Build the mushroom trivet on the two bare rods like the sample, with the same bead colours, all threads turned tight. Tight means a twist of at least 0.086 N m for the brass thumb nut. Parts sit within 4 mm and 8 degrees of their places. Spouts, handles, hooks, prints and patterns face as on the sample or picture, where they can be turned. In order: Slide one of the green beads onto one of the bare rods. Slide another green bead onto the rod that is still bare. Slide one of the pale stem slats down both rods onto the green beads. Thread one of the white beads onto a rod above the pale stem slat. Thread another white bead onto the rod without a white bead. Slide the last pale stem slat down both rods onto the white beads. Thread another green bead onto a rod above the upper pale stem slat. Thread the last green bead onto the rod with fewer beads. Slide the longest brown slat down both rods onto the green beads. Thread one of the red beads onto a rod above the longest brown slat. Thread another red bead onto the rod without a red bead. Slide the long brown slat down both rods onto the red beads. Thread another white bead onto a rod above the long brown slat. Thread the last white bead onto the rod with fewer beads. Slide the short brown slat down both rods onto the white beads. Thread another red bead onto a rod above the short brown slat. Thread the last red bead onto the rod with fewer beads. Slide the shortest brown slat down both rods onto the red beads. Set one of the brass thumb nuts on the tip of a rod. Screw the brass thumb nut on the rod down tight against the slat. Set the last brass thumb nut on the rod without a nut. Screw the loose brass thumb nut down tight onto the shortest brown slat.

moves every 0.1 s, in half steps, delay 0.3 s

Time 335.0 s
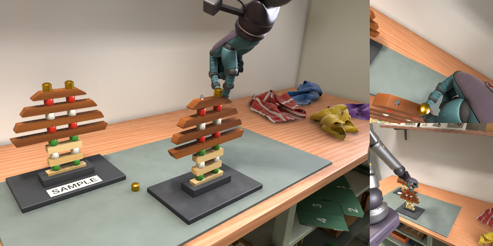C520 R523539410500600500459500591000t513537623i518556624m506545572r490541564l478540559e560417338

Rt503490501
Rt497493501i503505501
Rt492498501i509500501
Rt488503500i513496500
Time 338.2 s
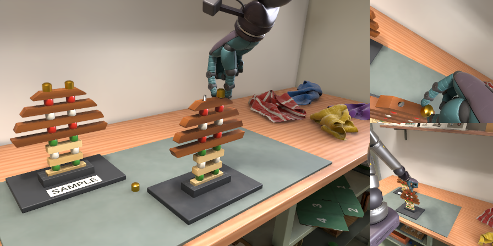C520 R523539410500600500459500591000t505538624i527556625m506545572r490541564l478540559e560417338

Rt509504498i495496498
Rt509504498i495496498
Rt510504498i496495498
Ri497496499
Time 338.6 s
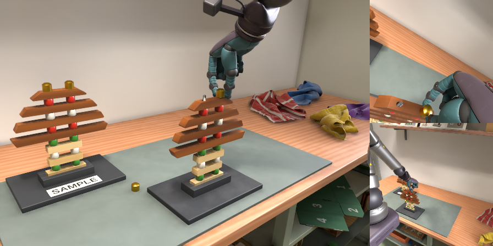C520 R523539410500600500459500591000t507537624i522557625m506545572r490541564l478540559e560417338

Rt506503499
Rt504493501i498507501
Rt504491501i498510501
Rt502491501i499510501
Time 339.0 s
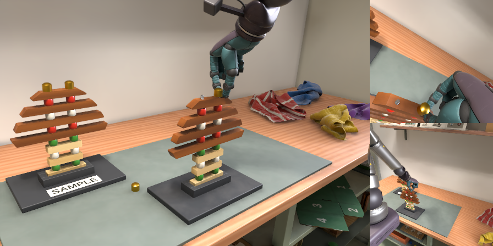C520 R523539410500600500459500591000t513537623i517555624m506545572r490541564l478540559e560417338

Rt497494501i505505500
Rt491498501i510500500
Rt489503501i513495500
Rt490507500i509493500
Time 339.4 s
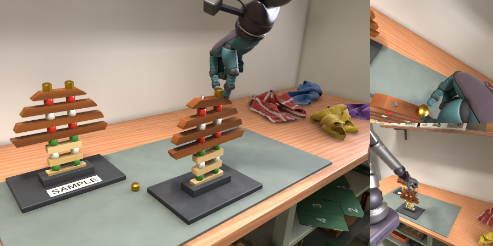C520 R523539410500600500459500591008t514531623i516564625m506545572r490541564l478540559e560417338

Rt497508500i503493500
Rt504509500i497492499
Rt508509499i495491498
Rt508505500i496494499
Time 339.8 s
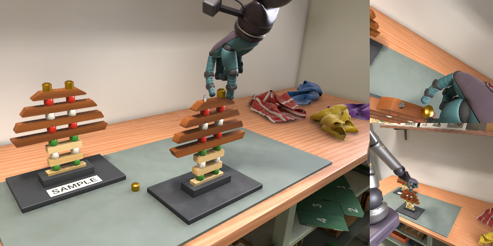C520 R523540410500600500459500591003t502534624i529559625m506545572r490541564l478540559e560417338

Ri496495498
Rt507503499i496495498
Rt508503498i496495497
Rt508503498i495496497
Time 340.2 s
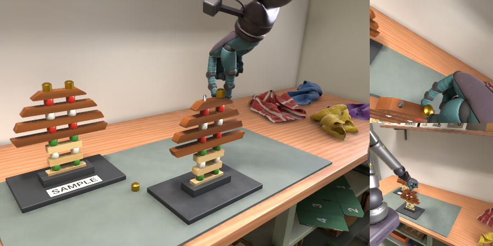C520 R523540410500600500459500591000t505538624i527556625m506545572r490541564l478540559e560417338

Rt509504498i495496497
Rt509504498i495496498
Rt508504499i496496499
Rt507504499
